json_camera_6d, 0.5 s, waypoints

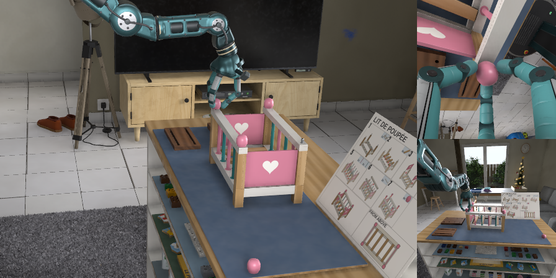R 24 -114 1902, -27 90 33, -96 -23 -18, 29, tips 0 -23 152, 22 12 152, -18 10 153. Base. Camera 795, 4 -93 -36
{"arm": {"position": [0.024, -0.114, 1.902], "rotation": [0.085, 0.366, -0.927, -0.958, -0.226, -0.177], "gripper": 0.029, "thumb": [0.000, -0.023, 0.152], "index": [0.022, 0.012, 0.152], "middle": [-0.018, 0.010, 0.153]}, "base": [0.000, 0.000, 0.000]}

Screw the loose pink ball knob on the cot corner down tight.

{"arm": {"position": [0.023, -0.113, 1.901], "rotation": [-0.410, 0.317, -0.855, -0.875, -0.402, 0.270], "gripper": 0.011, "thumb": [0.000, -0.017, 0.150], "index": [0.014, 0.008, 0.149], "middle": [-0.010, 0.005, 0.149]}, "base": [0.000, 0.000, 0.000]}
